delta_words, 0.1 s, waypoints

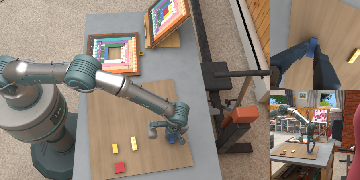R 115 1126 373, -6 100 -1, -99 -6 -14, 19. Base. Camera 1163, -3 88 48, 100 4 0

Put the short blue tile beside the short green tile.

R left 40 up 30 away 70 ccw 11 close 5 B500500500
